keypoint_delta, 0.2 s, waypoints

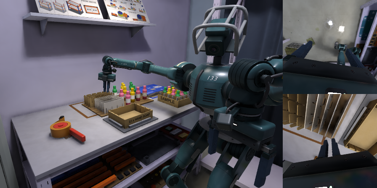R -245 336 1174, -11 99 2, 97 11 -23, 13. L 216 273 340, 0 100 0, -46 0 89, 110. Base. Camera 512, 0 29 96, 100 0 0

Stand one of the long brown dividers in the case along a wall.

R480508530501500512497501502 L500500500 B500500500
